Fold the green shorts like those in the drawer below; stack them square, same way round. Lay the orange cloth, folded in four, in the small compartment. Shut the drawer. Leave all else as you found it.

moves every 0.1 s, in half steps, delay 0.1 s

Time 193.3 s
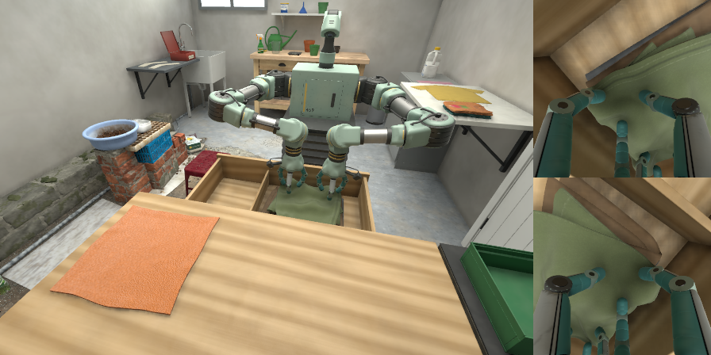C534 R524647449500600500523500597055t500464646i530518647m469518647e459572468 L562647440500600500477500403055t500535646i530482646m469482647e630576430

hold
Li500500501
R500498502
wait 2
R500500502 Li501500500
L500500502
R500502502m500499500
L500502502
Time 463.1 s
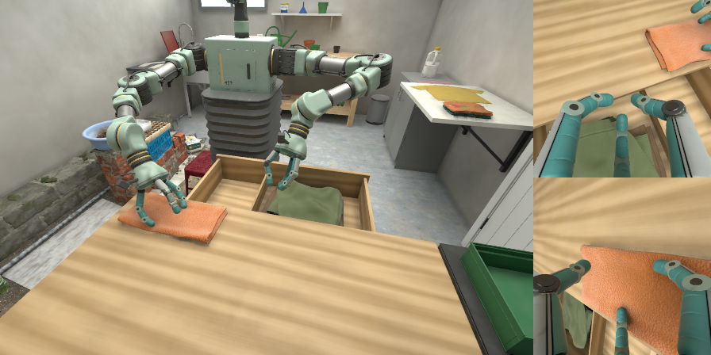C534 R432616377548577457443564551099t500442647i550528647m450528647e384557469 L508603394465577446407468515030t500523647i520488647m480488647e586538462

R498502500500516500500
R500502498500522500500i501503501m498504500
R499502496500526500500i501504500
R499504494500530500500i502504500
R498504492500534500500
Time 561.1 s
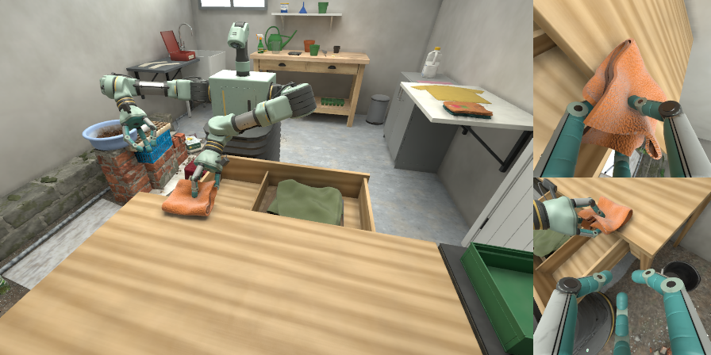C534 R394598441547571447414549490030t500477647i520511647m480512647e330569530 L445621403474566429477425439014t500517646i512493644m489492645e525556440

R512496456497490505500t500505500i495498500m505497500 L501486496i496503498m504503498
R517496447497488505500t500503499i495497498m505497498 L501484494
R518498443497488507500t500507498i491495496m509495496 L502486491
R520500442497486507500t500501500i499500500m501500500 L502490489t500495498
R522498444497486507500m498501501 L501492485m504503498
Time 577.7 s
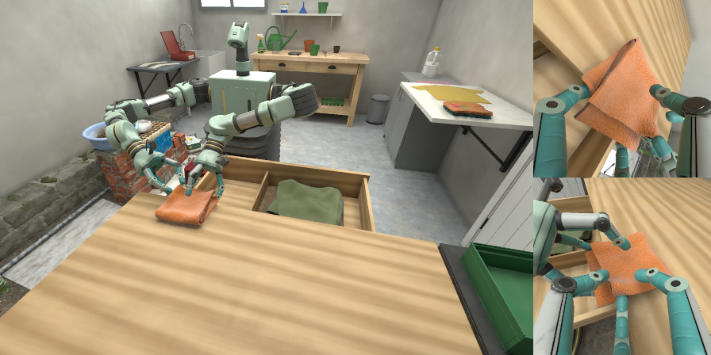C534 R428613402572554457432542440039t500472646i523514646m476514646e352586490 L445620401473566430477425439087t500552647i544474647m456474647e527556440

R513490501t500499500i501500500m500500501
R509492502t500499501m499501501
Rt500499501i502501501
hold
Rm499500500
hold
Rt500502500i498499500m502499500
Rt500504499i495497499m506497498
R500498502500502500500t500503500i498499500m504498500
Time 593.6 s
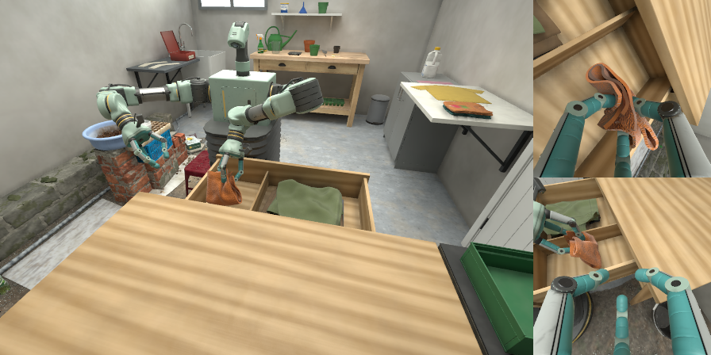C534 R407604427564564458426538445044t500470647i526515647m474515647e336576513 L462628433480576439477436427019t500515645i516492646m483492646e530552441

hold
hold
hold
hold
hold
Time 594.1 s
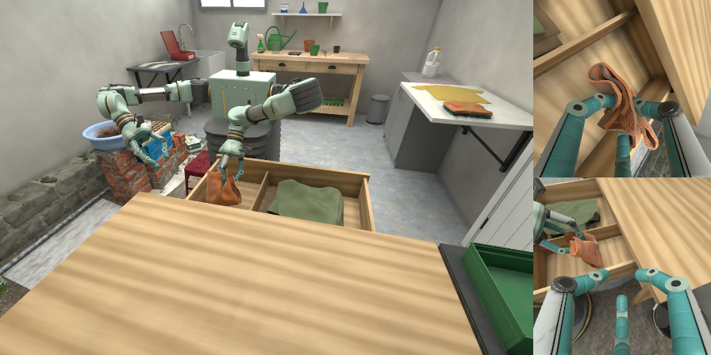C534 R407604427564564458426538445044t500470647i526515647m474515647e336576513 L462628433480577439477436427019t500515645i516492646m483492646e530552441

L502496498
L501498496
L500498492
L500498490
L499498486498498500500
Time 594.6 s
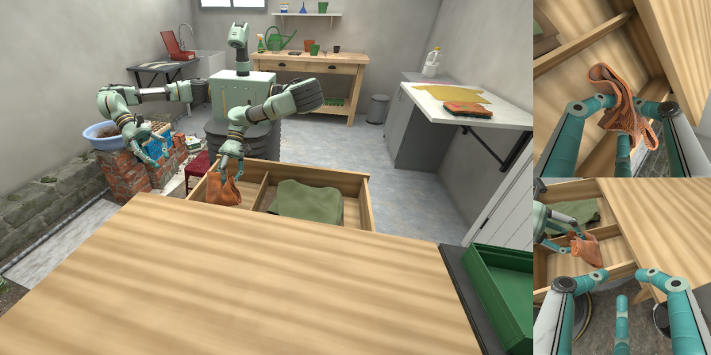C534 R407604427564564458426538445044t500470647i526515647m474515647e336576513 L462628432480577439477436427019t500515645i516492646m483492646e531553441

L496500482
L496502481496500499500
L497502476
L496502474496500501500
L496504472e503510497
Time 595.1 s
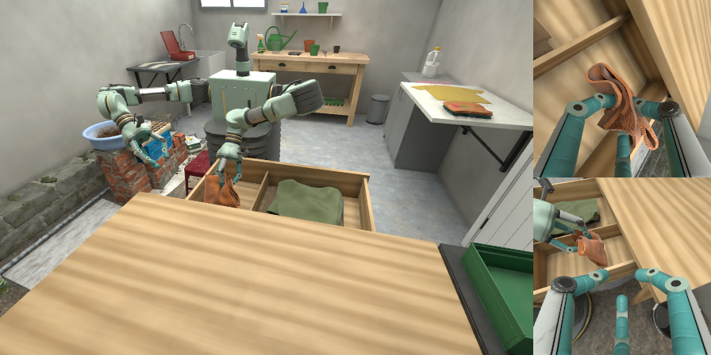C534 R407604427564564458426538445044t500470647i526515647m474515647e336576513 L461629427480575437477434428019t500515645i516492646m483492646e531554440

L496506472e500510498
L495512470498500500500
L495518470
L497524476
L499526486
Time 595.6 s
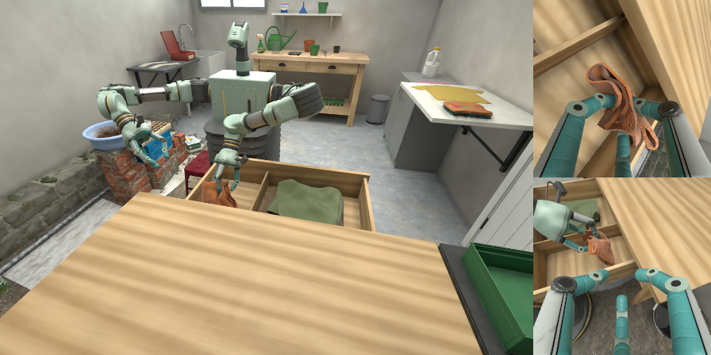C534 R407604427564564458426538445044t500470647i526515647m474515647e336576513 L459632421480575437478434429019t500515645i516492646m483492646e531557440

L502528502500500500500
L506532517502500500500
L508532525
L509532529502500500500
L509530529504500499500e483508498
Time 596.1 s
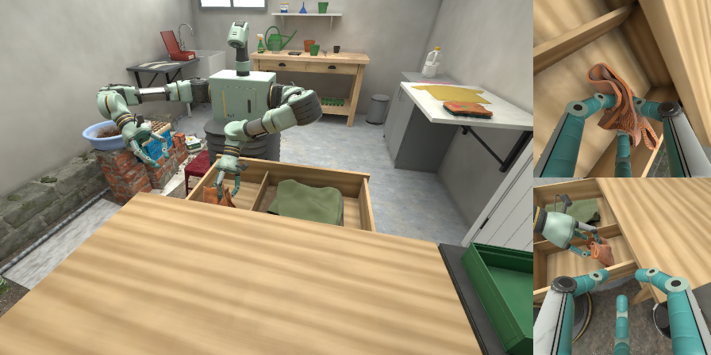C534 R407604428564564458426538445044t500470647i526515647m474515647e336576513 L460639423481575437477434428019t500515645i516492646m483492646e529562438

L509528531e475492500
L507526529504500499500e464480504
L507524529504500499500e462476505
L506524527504500499500e460476505
L508522525504500499500e459474507
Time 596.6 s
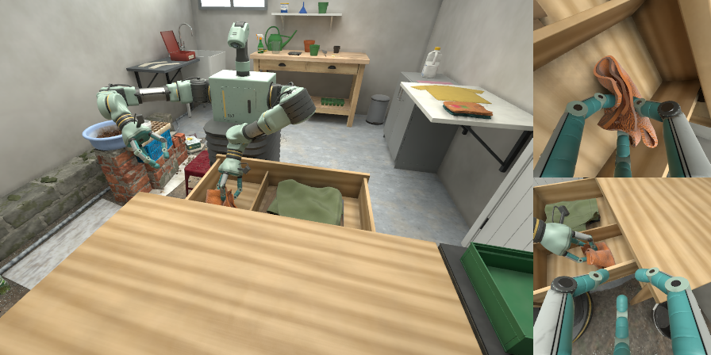C534 R407604428564564458426538445044t500470647i526515647m474515647e336576513 L461646429481577439477437426019t500515645i516492646m483492646e522558439

L507522523504500499500e457476508
L507522523504500499500e455476510
L505518521504500499500e455476510
L506518519504500499500e454476513
L506514515e452474515
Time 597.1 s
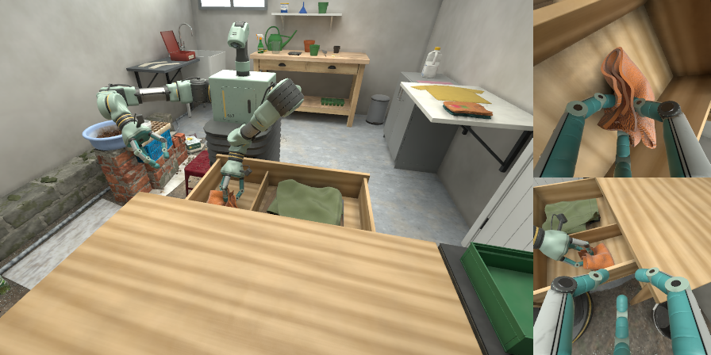C534 R407604427564564458426538445044t500470647i526515647m474515647e336576513 L462651434482579441477439425019t500515645i516492646m483492646e512553441

L505512513e451474517
L505508511502500498500e455474517
L504504509e460478515
L504502507
L503502505502500500500e502504498
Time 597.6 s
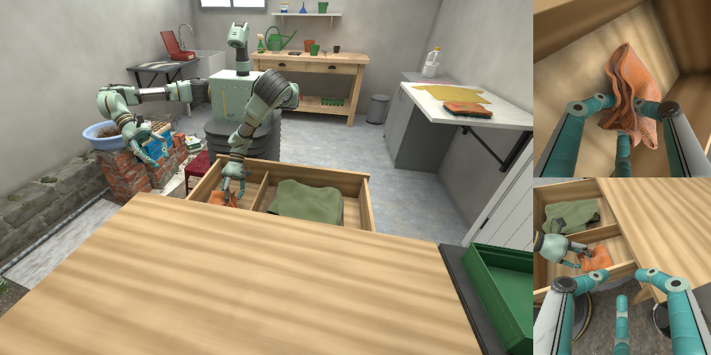C534 R407604427564564458426538445044t500470647i526515647m474515647e336576513 L463653436483580442476440424019t500515645i516492646m483492646e503547445

hold
hold
hold
hold
L500496500e482488510
L498494498498500502500t500499500i494502497m506502498e464476521
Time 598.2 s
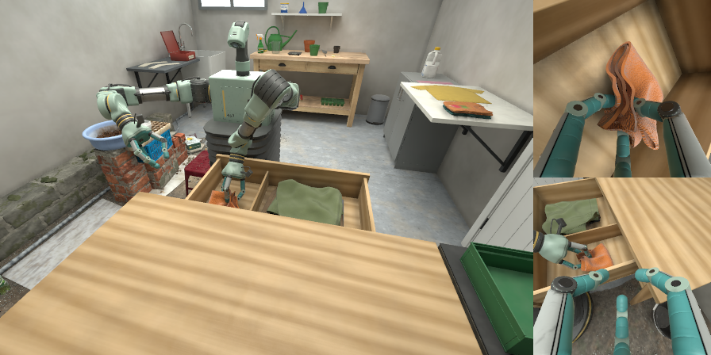C534 R407604427564564458426538445044t500470647i526515647m474515647e336576513 L463653436483580443476440423019t500515645i516492646m483492646e503548444

Lt500505501i501499499m500498500
L500494500t500509502i505496500m496496501
Lt500509501i505496500m496495500
Lt500506501i503496500m497496500
Lm498497500
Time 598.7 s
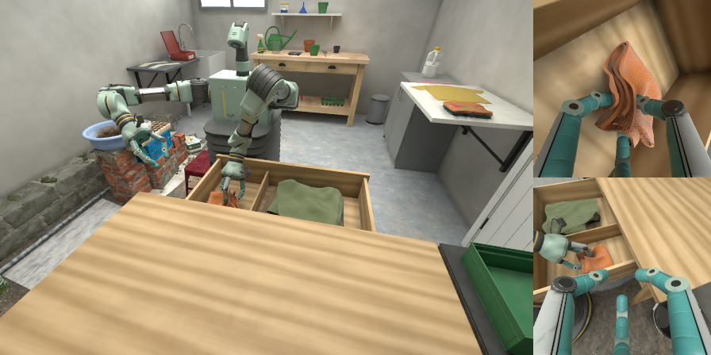C534 R407604428564564458426538445044t500470647i526515647m474515647e336576513 L462653436482580443476440424033t500524646i522488646m478488647e499545447

Lt500503500i503497500m496497500
hold
L500498500t500505500i503498500m496498500
Li502499500m498499500
Lt500505500i503499500m497499500
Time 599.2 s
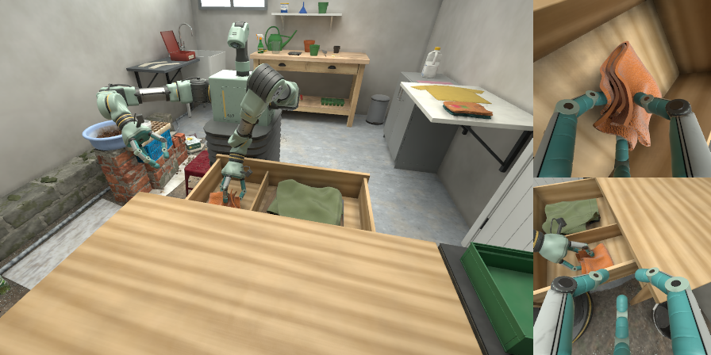C534 R407604427564564458426538445044t500470647i526515647m474515647e336576513 L462653435482580443476440424044t500529646i526485647m474484647e499545447

L502498500t500504500i503499500
hold
hold
Lt500503500i503498500m497498500
hold
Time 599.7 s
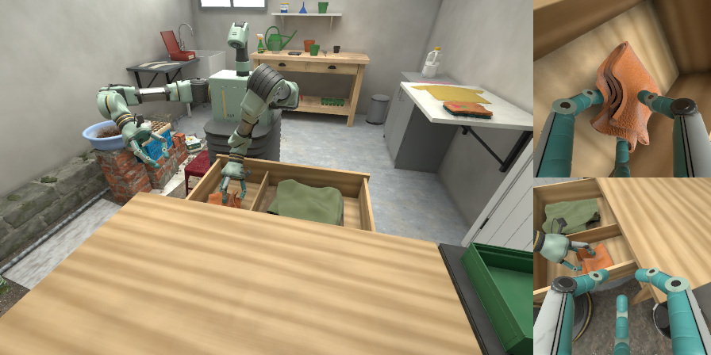C534 R407604427564564458426538445044t500470647i526515647m474515647e336576513 L462653435482580443476440424051t500534647i529483647m471483647e500545447

L502500502m498499500
hold
Lt500503500i503498500m497499500
L502498500
Li502499500
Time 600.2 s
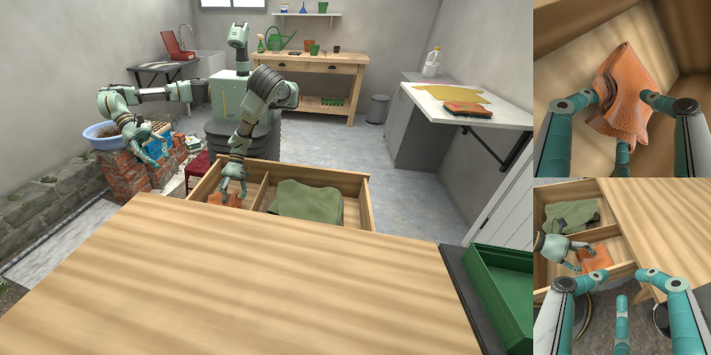C534 R407604427564564458426538445044t500470647i526515647m474515647e336576513 L462653435482580443476440424060t500538647i533481647m467481647e500545447

hold
Lt500503500i503499500m497498500
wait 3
L500498500t500503500i503498500m497498500
hold
hold
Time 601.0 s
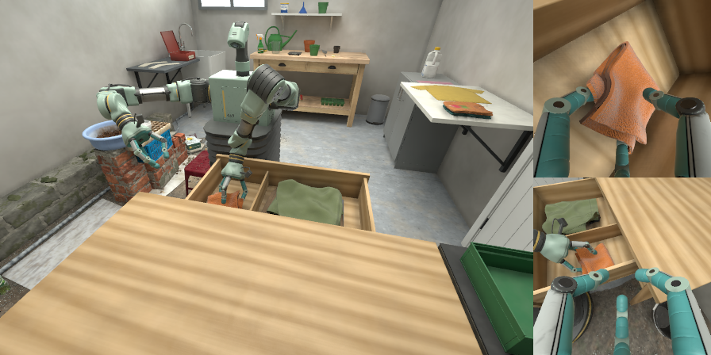C534 R407604427564564458426538445044t500470647i526515647m474515647e336576513 L462653435482580443476440424069t500543647i537479647m463478647e500545447

L502498502
Lt500504500i503498500m497499500
hold
L502498500t500503500
hold
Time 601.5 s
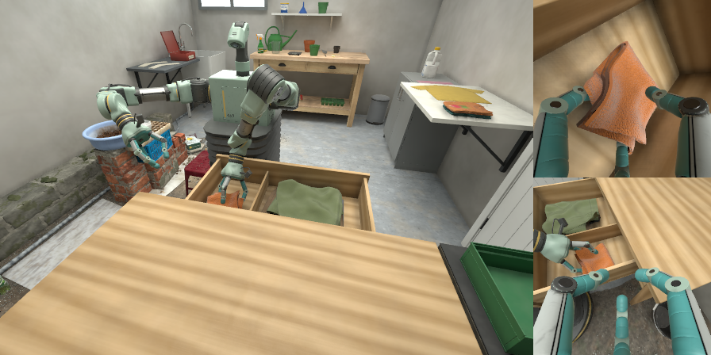C534 R407604427564564458426538445044t500470647i526515647m474515647e336576513 L462653435482580443476440424077t500547647i540477647m460477647e500545447

Lt500503500i503499500m497498500
hold
hold
Li501499500
Lt500503500i503498500m497498500
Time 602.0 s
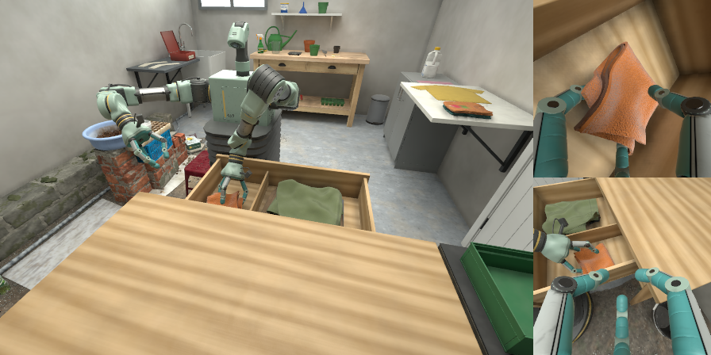C534 R407604427564564458426538445044t500470647i526515647m474515647e336576513 L462653434482580443476440424083t500550647i543475647m457475647e500545447

hold
L502500500
hold
Lm499500500
hold
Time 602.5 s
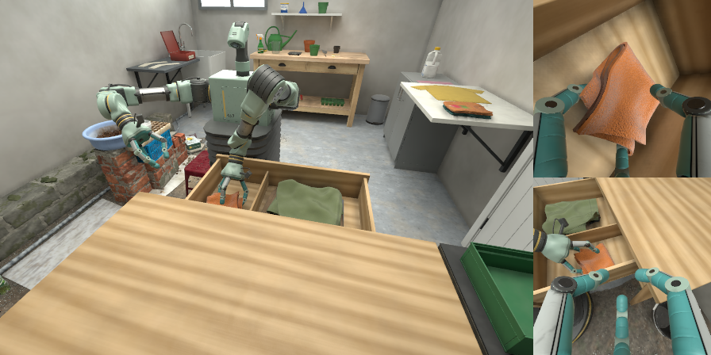C534 R407604427564564458426538445044t500470647i526515647m474515647e336576513 L462654434482580443476440424089t500553647i546474647m455473647e500546446

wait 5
L505500503
L507502505e512512491
L508504508502500500500e518516488
L504504509e520518487
L505502513504500499500e518516490
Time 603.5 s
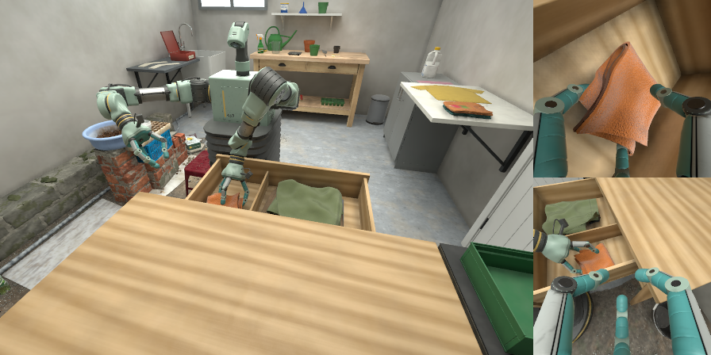C534 R407604427564564458426538445044t500470647i526515647m474515647e336576513 L463654435482580443476440423089t500553647i546474647m454474647e502547445

L504500518e516516490
L505498521504500499500e515514493
R502496502 L507498523504500499500e515514493
L507498523504500499500e517514492
L507498521504500499500e515514493
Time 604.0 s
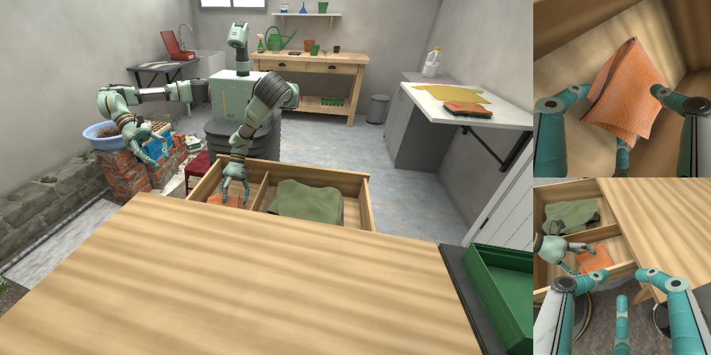C534 R407604427564564458426538445044t500470647i526515647m474515647e336576513 L463655439483582446476443422089t500553647i546474647m454474647e505550443

L506498515e511512493
hold
hold
hold
hold
L504498507504500499500
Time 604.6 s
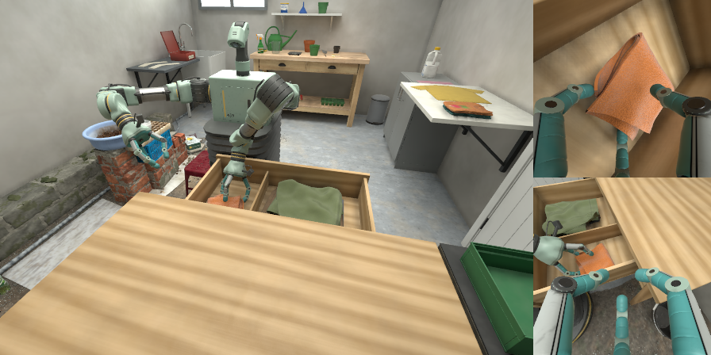C534 R407604427564564458426538445044t500470647i526515647m474515647e336576513 L464655441483583446475444421089t500553647i546474647m454474647e506551443

L504498516506500499500e515508494
L505498521509500496500e519512494
L505500523509500496500e521516491
L505500523510500498500
L505500523510500498500
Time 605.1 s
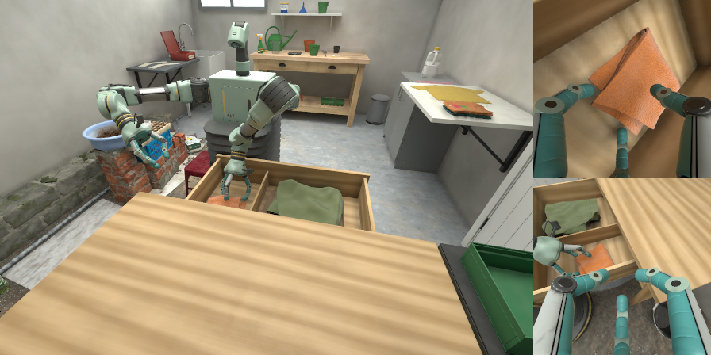C534 R407604427564564458426538445044t500470647i526515647m474515647e336576513 L465655444485586451474449418089t500553647i546474647m454474647e509553442

L504494519508500498500
L505488513506500499500
L504482509506500499500
L504482507506500499500
hold
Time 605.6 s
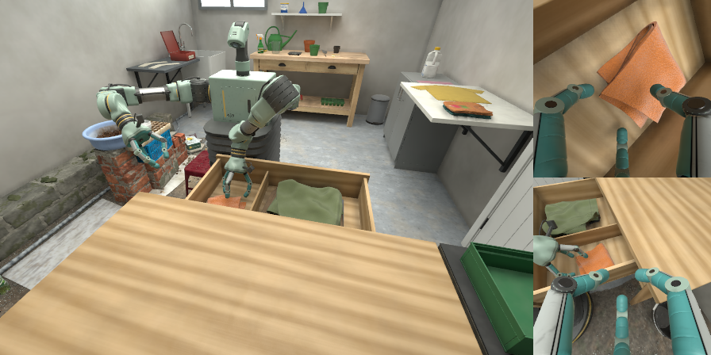C534 R407604427564564458426538445044t500470647i526515647m474515647e336576513 L465653448486589456474454415089t500553647i546474647m454474647e511551442

hold
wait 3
L500496502t500499500i499500500
Lt500496500i495503500m505503500
L500492500i497502500m503502500
L500490498i497502500m503502500
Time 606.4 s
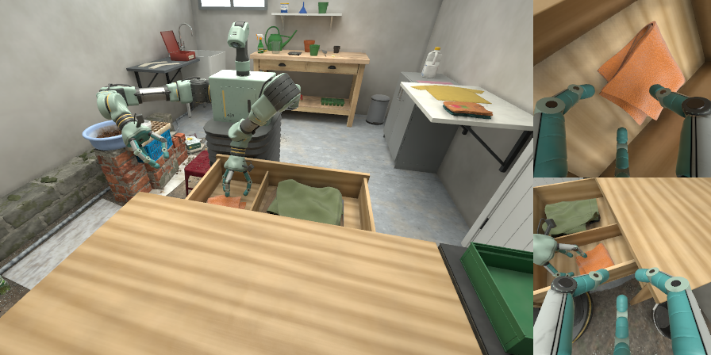C534 R407604427564564458426538445044t500470647i526515647m474515647e336576513 L465652448486589457473455415083t500550647i543475647m457475647e511550442

L499484496t500493499i492504499m508504499
L497482495502500500500t500495500i496502500m504502500
L496478493502502500500t500495500i496502500m504502500
L493476489i497502500m503502500e508476508
L493478487t500494500i492505499m508505499
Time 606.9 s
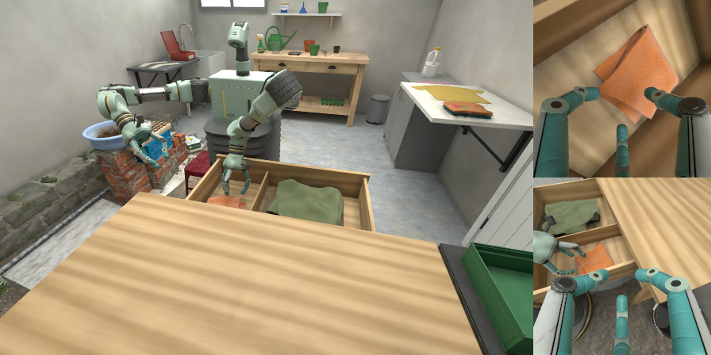C534 R407604427564564458426538445044t500470647i526515647m474515647e336576513 L464649446486589457473455415070t500543646i537478646m462478647e513547443

L490480484502502500500t500495500i496503500m504503500
L489486480t500495500i497502500m503502500
L486490476502502500500i497502500m503502500
L486496475502504500500t500494499i492504499m508504499
L481496471502504500500t500495500i496502500m504502500
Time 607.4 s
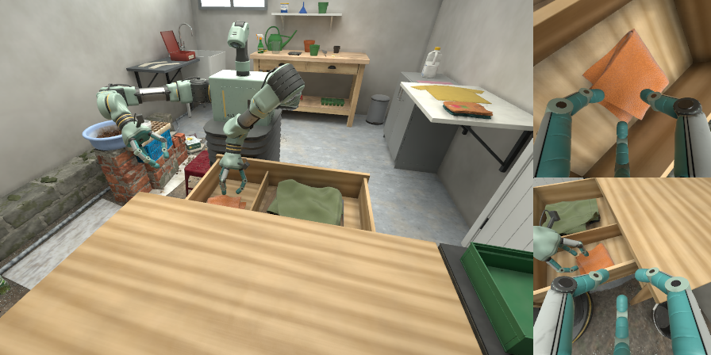C534 R407604427564564458426538445044t500470647i526515647m474515647e336576513 L461646442486590459471457415055t500537646i530483646m470483646e514544444

L481496470502504500500i497501501m503502501
L478496468502504500500t500499500i499501500m501501500
L478498466502504500500t500496499i494504498m507504498e494502499
L475498463502504500500t500496500i496503500m504502500
L475498463502504500500e497514495
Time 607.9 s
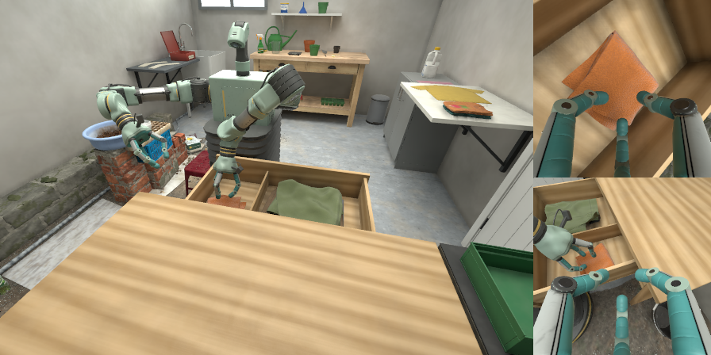C534 R407604427564564458426538445044t500470647i526515647m474515647e336576513 L456646434486591461468458415041t500530646i524486645m476486645e514544444

L475496463t500497501i498501501m502501501e506524490
L477498464500504500500t500496501i497502501m503502501e506528488
L479498464500504500500t500496500i496502500m504502500e500522492
L482498467t500495500i496502500m504502500e495514495
L483500469t500495500i495502500m505503500e493514495
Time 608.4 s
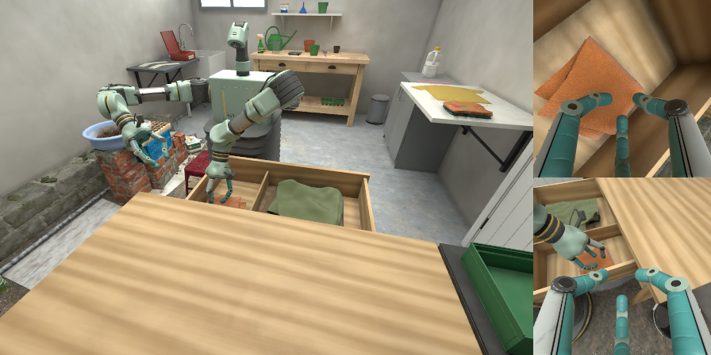C534 R407604427564564458426538445044t500470647i526515647m474515647e336576513 L451646426485591462466459415032t500525647i520488646m480488647e514548442

L485502473500502502500t500495500i496502500e491510498
L486506474t500495500i496502500m504503500e491516496
L489510478500502500500t500495500i496503500m504502500
L490512482t500498499i497502499m503502499
L492510483500502500500t500495498i493504497m508504497
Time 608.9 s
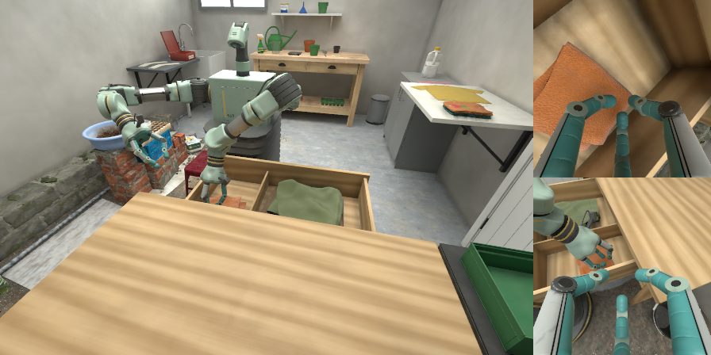C534 R407604427564564458426538445044t500470647i526515647m474515647e336576513 L447648420485592463465460416018t500517646i515492647m485491647e512551442

L494508483t500499499i498501499m502501499
L495506487t500496499i495503498m505503498
L495506489t500494498i494504497m506504497
L497504495
L499502496t500503502i504497503m495497503
